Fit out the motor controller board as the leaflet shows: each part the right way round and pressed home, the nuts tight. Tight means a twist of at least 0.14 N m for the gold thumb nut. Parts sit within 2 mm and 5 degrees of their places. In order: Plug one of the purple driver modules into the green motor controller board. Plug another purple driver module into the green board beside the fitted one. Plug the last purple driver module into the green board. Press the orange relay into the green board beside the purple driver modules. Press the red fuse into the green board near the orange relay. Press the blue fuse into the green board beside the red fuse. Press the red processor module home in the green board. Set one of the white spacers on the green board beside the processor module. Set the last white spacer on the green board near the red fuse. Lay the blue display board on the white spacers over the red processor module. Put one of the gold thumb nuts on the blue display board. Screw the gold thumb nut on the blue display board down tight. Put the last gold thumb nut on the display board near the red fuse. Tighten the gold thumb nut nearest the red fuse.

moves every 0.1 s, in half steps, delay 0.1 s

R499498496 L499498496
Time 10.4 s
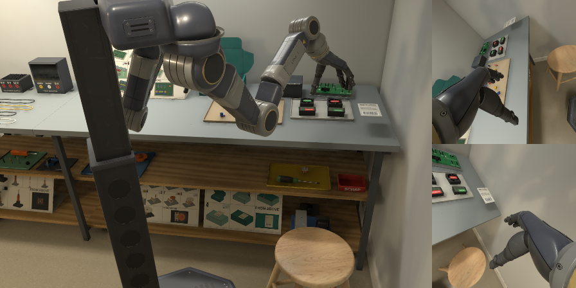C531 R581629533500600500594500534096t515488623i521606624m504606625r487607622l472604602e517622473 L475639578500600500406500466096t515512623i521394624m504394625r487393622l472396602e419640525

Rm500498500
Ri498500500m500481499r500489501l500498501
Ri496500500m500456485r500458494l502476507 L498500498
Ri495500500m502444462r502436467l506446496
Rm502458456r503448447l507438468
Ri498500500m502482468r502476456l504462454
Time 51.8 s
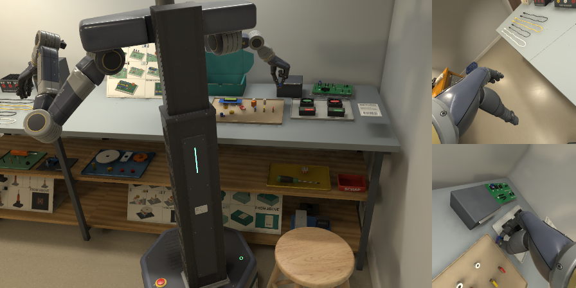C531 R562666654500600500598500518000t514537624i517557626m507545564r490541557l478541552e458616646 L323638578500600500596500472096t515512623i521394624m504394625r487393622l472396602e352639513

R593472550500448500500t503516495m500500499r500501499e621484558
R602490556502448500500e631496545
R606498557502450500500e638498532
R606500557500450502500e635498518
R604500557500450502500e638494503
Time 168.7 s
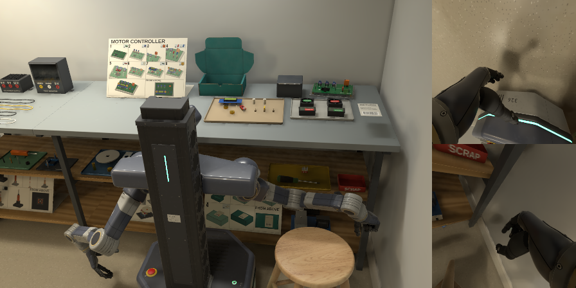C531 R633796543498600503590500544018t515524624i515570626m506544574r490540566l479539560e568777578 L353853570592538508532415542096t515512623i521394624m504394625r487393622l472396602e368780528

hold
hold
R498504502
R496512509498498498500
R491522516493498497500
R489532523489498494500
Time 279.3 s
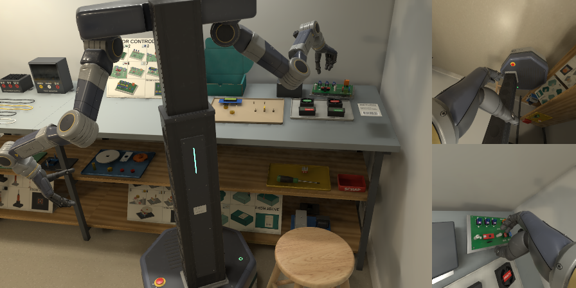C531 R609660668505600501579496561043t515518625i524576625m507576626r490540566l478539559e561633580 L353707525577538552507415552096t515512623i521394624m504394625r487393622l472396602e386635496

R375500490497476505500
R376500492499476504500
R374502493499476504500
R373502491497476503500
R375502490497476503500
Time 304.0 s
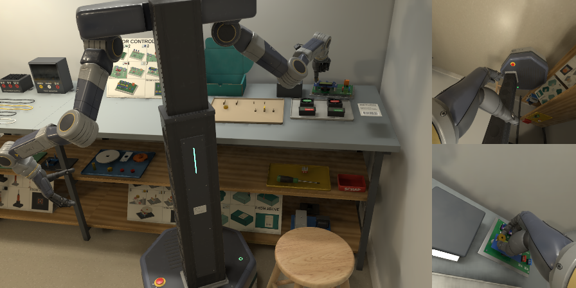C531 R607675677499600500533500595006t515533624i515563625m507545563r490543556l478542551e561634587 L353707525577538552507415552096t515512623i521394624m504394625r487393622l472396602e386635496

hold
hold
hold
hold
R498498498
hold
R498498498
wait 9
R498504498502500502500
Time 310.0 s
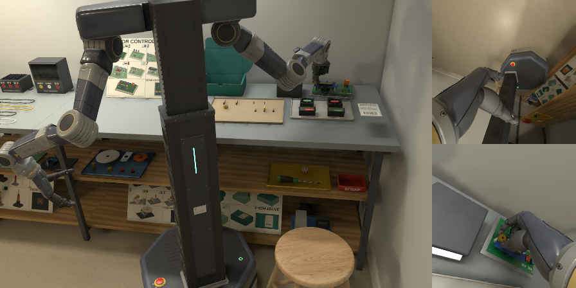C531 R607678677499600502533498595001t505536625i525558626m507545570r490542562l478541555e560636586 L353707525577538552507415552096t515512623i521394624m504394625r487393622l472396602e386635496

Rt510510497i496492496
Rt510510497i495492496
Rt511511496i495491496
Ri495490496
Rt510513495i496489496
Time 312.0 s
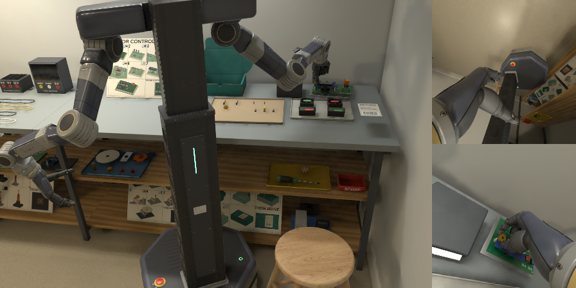C531 R607678677500600502533498595001t505536625i526558625m507545570r490542562l478541555e560636586 L353707525577538552507415552096t515512623i521394624m504394625r487393622l472396602e386635496

Rt510510497i495492496
Rt511511496i495491496
Rt511512496i495490496
Rt510513496
Rt509514496i497489497
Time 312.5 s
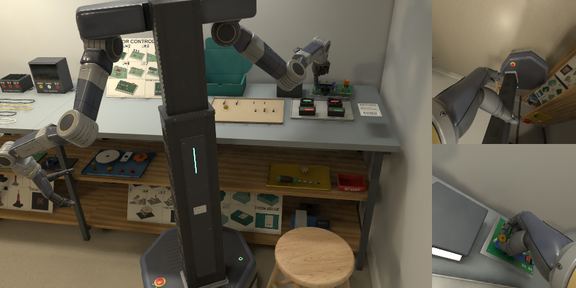C531 R607678677500600502532498595006t511533625i519562625m507545570r490542562l478541555e559636586 L353707525577538552507415552096t515512623i521394624m504394625r487393622l472396602e386635496

hold
Rt503499499i498502500
Rt501496499i499505500
Rt500496499
Rt495498500i504503500
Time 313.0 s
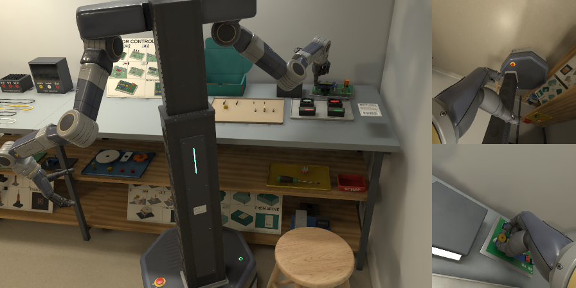C531 R607678677500600502533498595010t516530624i515566626m507545570r490542562l478541555e560636586 L353707525577538552507415552096t515512623i521394624m504394625r487393622l472396602e386635496

Rt489501500i510499500
Rt485505500i513495499
Rt489508500i511493500
Rt497509500i504492499
Rt505512499i497489498
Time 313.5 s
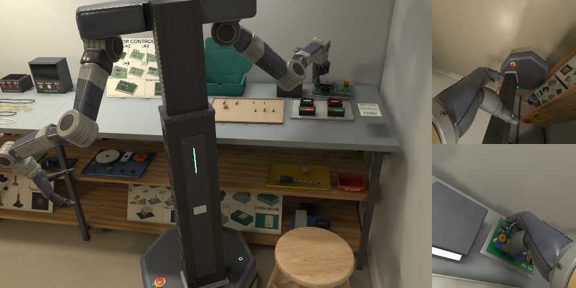C531 R607678677499600502533498595006t502532625i529562626m507545570r490542562l478541555e560636586 L353707525577538552507415552096t515512623i521394624m504394625r487393622l472396602e386635496

Rt509515498i493487497
Rt510510498i495491497
Ri495492497
Rt510509498
Rt510510497i495492496
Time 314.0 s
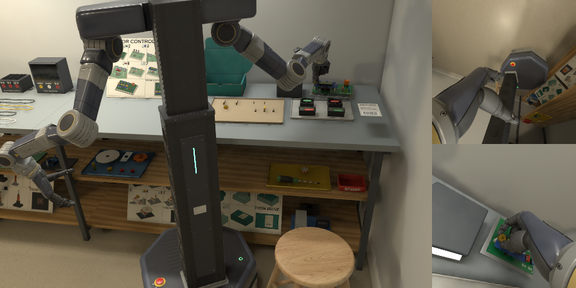C531 R607678677499600502533498595002t506535625i525558626m507545570r490542562l478541555e560636586 L353707525577538552507415552096t515512623i521394624m504394625r487393622l472396602e386635496

Ri495491496
Rt511511496i495491496
Rt510512496i495490496
Rt510513495
hold
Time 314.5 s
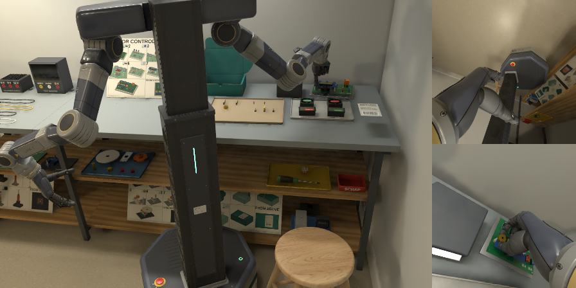C531 R607678677500600502532498595006t512532625i518562625m507545570r490542562l478541555e560636586 L353707525577538552507415552096t515512623i521394624m504394625r487393622l472396602e386635496

Rt503500499i498501500
Rt502497500i499504500
Rt501496500i499505500
Rt498497500i502503500
Rt491500500i507500500
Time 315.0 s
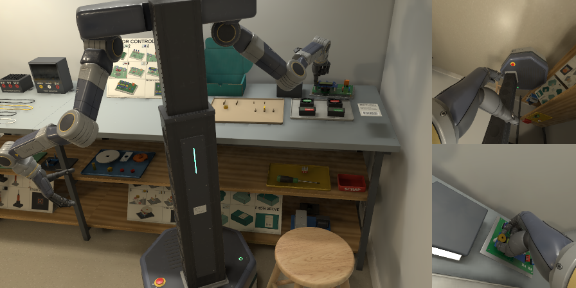C531 R607678677500600502533498595012t516529625i515567625m507545570r490542562l478541555e560636586 L353707525577538552507415552096t515512623i521394624m504394625r487393622l472396602e386635496

Rt486504500i512496500
Rt486507500i512494500
Rt493508500i507493500
Rt502510499i499491498
Rt508514498i495488497
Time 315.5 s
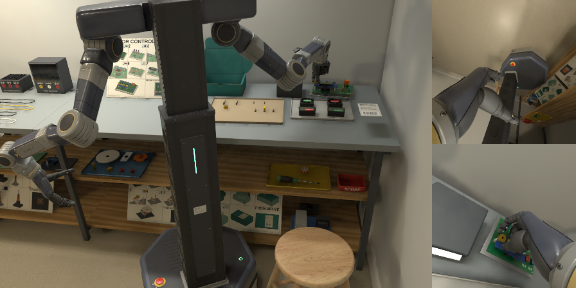C531 R607678677499600502533498595005t502533626i529561626m507545570r490542562l478541555e560636586 L353707525577538552507415552096t515512623i521394624m504394625r487393622l472396602e386635496

Rt509515497i494488496
Rt509509499i495492498
Rt509509498i495492497
Rt509509498i495492497
Rt510510496i495491496
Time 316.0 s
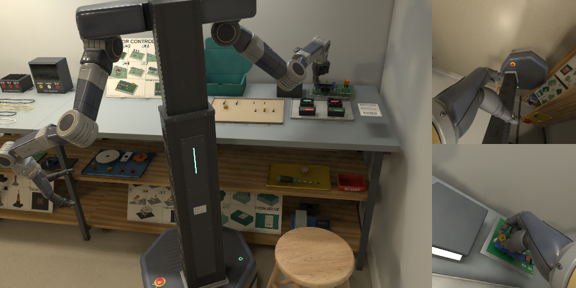C531 R607678677500600502532498595002t506535625i524559626m507545570r490542562l478541555e560636586 L353707525577538552507415552096t515512623i521394624m504394625r487393622l472396602e386635496

Rt510511496i495491496
Rt511512496i496490496
Rt510513496i496489496
hold
Rt507514495
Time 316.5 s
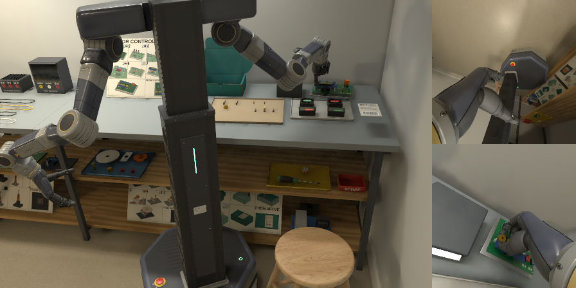C531 R607678677500600502532498595006t513532625i517562626m507545570r490542562l478541555e560636586 L353707525577538552507415552096t515512623i521394624m504394625r487393622l472396602e386635496

Rt502499499i499503500
Rt501496499i499505500
Rt499496500i500505500
Rt493498500i505502500
Rt488502500i511498500
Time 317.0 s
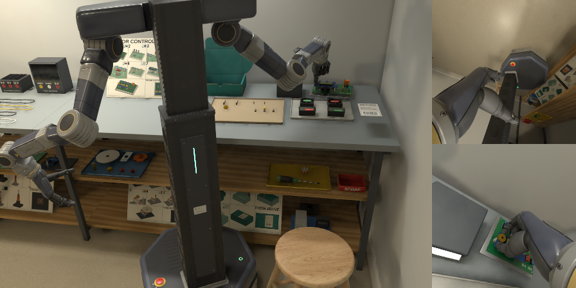C531 R607678677500600502533498595012t515529625i515567625m507545570r490542562l478541555e560636586 L353707525577538552507415552096t515512623i521394624m504394625r487393622l472396602e386635496

Rt485506500i513494500
Rt490508500i509493500
Rt499509500i502492499
Rt506513498i496489497
Rt510515497i494487496
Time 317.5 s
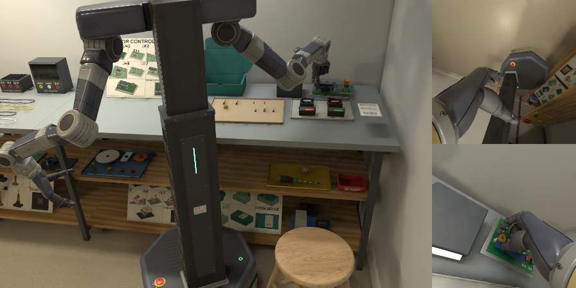C531 R607678676500600502533498595004t502533626i528559625m507545570r490542562l478541555e560636586 L353707525577538552507415552096t515512623i521394624m504394625r487393622l472396602e386635496

Rt509510498i495491497
Rt509509498
Rt509509498i495492497
Rt510510497
Rt511511496i495491496
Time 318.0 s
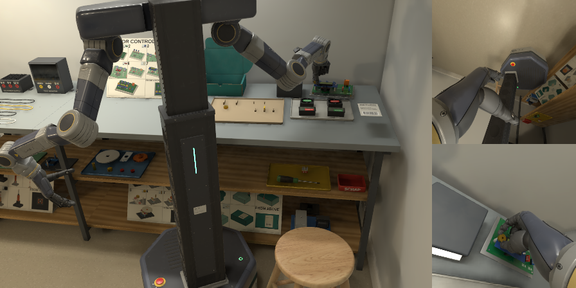C531 R607678677499600502532498595002t506535625i524559625m507545570r490542562l478541555e560636586 L353707525577538552507415552096t515512623i521394624m504394625r487393622l472396602e386635496

Rt511512496i495491496
Ri495490496
Rt509513495
Rt508514495
Rt503500499i498501500
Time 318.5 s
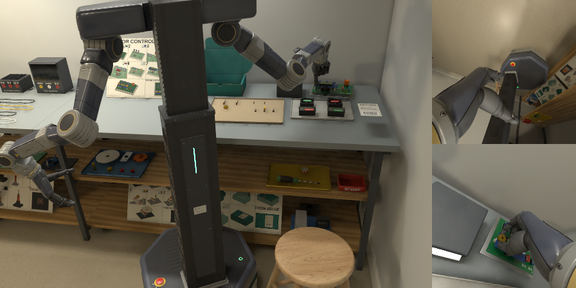C531 R607678677500600502532498595006t514532625i516563625m507545570r490542562l478541555e560636586 L353707525577538552507415552096t515512623i521394624m504394625r487393622l472396602e386635496

Rt502497500i499505500
Rt501496500i499505500
Rt496497500i503503500
Rt490500500i509500500
Rt486505500i513495500
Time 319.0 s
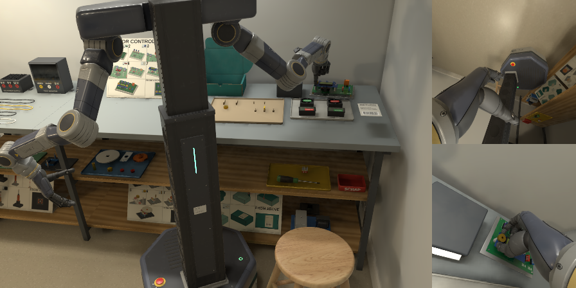C531 R607678677500600502533498595013t514528625i517567626m507545570r490542562l478541555e560636586 L353707525577538552507415552096t515512623i521394624m504394625r487393622l472396602e386635496

Rt487507500i511493500
Rt495509499i505492499
Rt504511499i498490498
Rt509515498i494488497
Rt510511499
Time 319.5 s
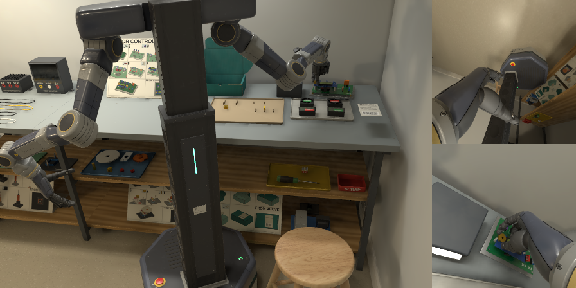C531 R607678676500600502533498595000t504536625i528558625m507545570r490542562l478541555e559636586 L353707525577538552507415552096t515512623i521394624m504394625r487393622l472396602e386635496

hold
Rt509509498i495492497
Rt510510497i495492496
Rt510510496i494492496
Rt511511496i495491496
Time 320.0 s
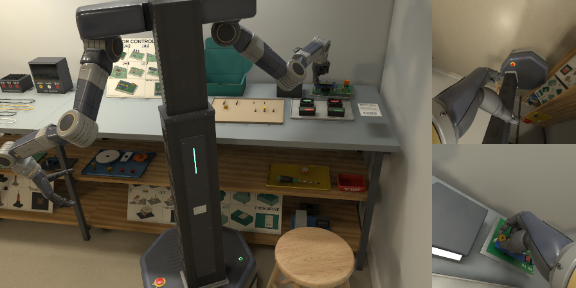C531 R607678677500600502532498595003t507534625i524560626m507545570r490542562l478541555e560636586 L353707525577538552507415552096t515512623i521394624m504394625r487393622l472396602e386635496

Rt510512496i495490496
Rt510513495i496489496
hold
Rt504500499i498501500
Rt502498500i499503500
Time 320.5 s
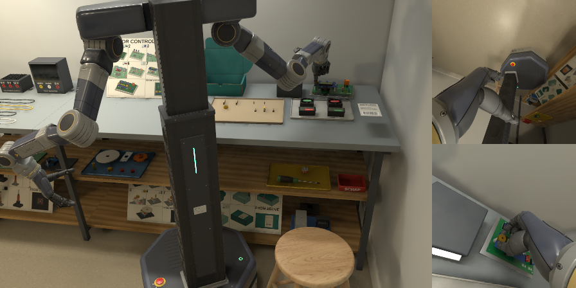C531 R607678677500600502532498595007t515532625i515563625m507545570r490542562l478541555e560636586 L353707525577538552507415552096t515512623i521394624m504394625r487393622l472396602e386635496

Rt501496500i499505500
Rt498497500i501504500
Rt492499500i506501500
Rt487503500i512497500
Rt486507500i513494500
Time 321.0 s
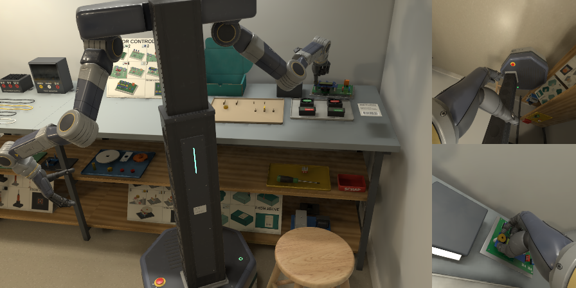C531 R607678677500600502533498595013t511528625i519567626m507545570r490542562l478541555e560636586 L353707525577538552507415552096t515512623i521394624m504394625r487393622l472396602e386635496

Rt491508500i508493500
Rt500510500i500491499
Rt507513498i495488497
Rt510515497i494487496
Rt509509498i495492497
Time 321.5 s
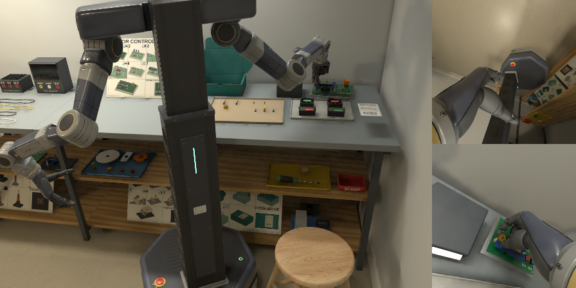C531 R607678677500600502533498595000t504536626i527558625m507545570r490542562l478541555e559636586 L353707525577538552507415552096t515512623i521394624m504394625r487393622l472396602e386635496

Rt509509498
Rt509509498i495492497
Rt510510497i495492497
Rt511511496i495491496
Ri495490496
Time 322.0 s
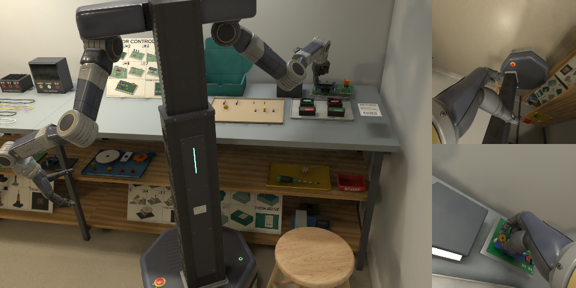C531 R607678677499600502532498595004t508534625i522560626m507545570r490542562l478541555e559636586 L353707525577538552507415552096t515512623i521394624m504394625r487393622l472396602e386635496

Rt510513496i496489496
Rt509514495
hold
Rt503499499i499502500
Rt501496500i499505500
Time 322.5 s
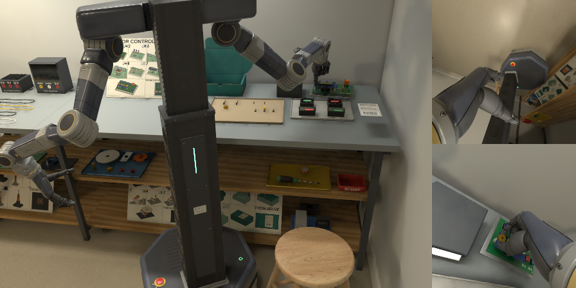C531 R607678677500600502533498595007t516532625i516563626m507545570r490542562l478541555e560636586 L353707525577538552507415552096t515512623i521394624m504394625r487393622l472396602e386635496

Rt500496500
Rt495498500i504503500
Rt489501500i510499500
Rt485505500i513495500
Rt488508500i510493500
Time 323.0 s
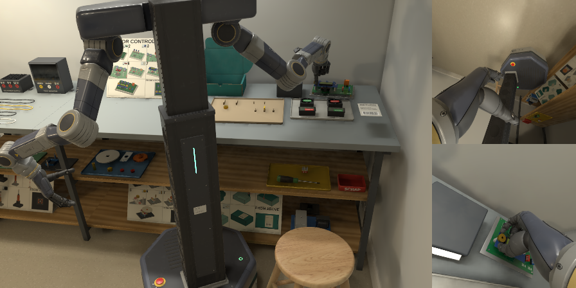C531 R607678677500600502533498595012t509529625i522567626m507545570r490542562l478541555e560636586 L353707525577538552507415552096t515512623i521394624m504394625r487393622l472396602e386635496

Rt496509499i503492499
Rt505512499i497489498
Rt509515497i494487496
Rt510511498i495491497
Ri495492497
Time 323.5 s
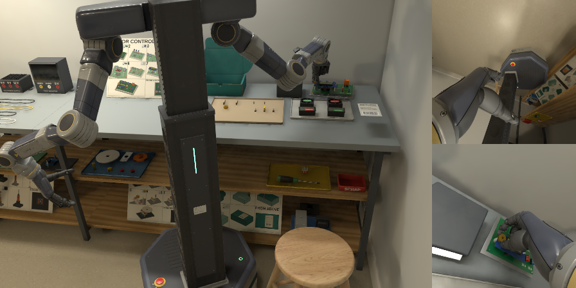C531 R607678677499600502533498595000t505536625i527557625m507545570r490542562l478541555e559636586 L353707525577538552507415552096t515512623i521394624m504394625r487393622l472396602e386635496

Rt509509498i495492497
Rt510510497i495492496
Ri495492496
Rt511511496i495491496
Ri495490496
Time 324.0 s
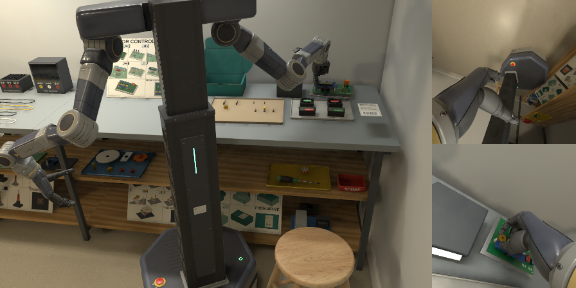C531 R607678677499600502532498595004t508534625i522561625m507545570r490542562l478541555e559636586 L353707525577538552507415552096t515512623i521394624m504394625r487393622l472396602e386635496

Rt510513495
hold
Rt503500499i498501500
Rt502497499i499504500
Rt501496500i499505500
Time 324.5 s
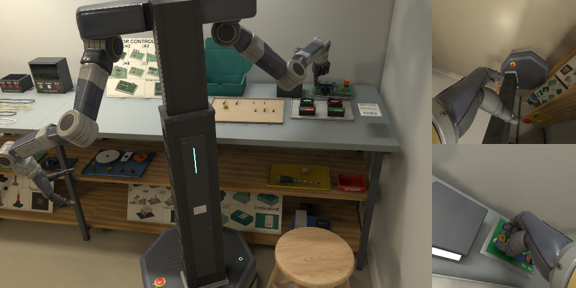C531 R607678677500600502533498595008t516531625i515564625m507545570r490542562l478541555e560636586 L353707525577538552507415552096t515512623i521394624m504394625r487393622l472396602e386635496

Rt497497500i502503500
Rt491500500i508501500
Rt486504500i512496500
Rt486507500i512494500
Rt493508500i506492500
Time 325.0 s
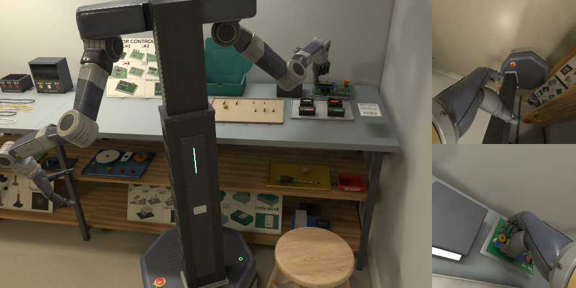C531 R607678677500600502533498595010t505530625i525565625m507545570r490542562l478541555e560636586 L353707525577538552507415552096t515512623i521394624m504394625r487393622l472396602e386635496

Rt502510500i499490499
Rt508514498i495488497
Rt509515497i494488496
Rt509509498i495492497
Rt509509498
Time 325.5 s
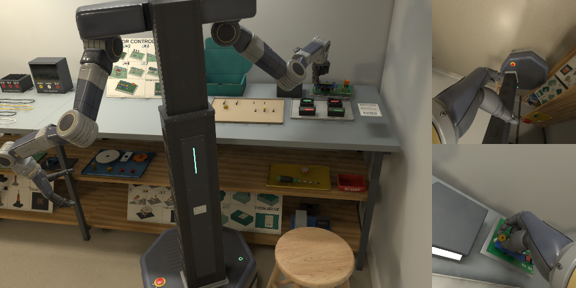C531 R607678677499600502533498595000t505536625i526558625m507545570r490542562l478541555e560636586 L353707525577538552507415552096t515512623i521394624m504394625r487393622l472396602e386635496

Rt510509498i495492497
Rt510510497i495492496
Rt511511496i495491496
Ri495490496
Rt510513495i496489496
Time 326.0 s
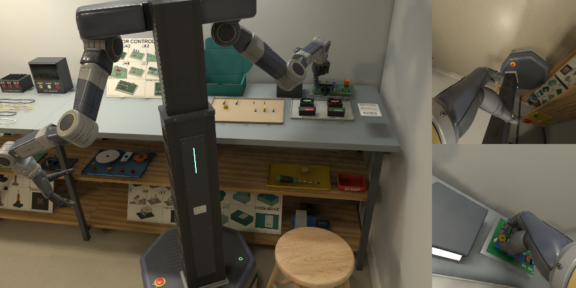C531 R607678677500600502532498595005t509533625i521561626m507545570r490542562l478541555e559636586 L353707525577538552507415552096t515512623i521394624m504394625r487393622l472396602e386635496

hold
hold
Rt503499500i499503500
Rt502496500i499505500
Rt500496500
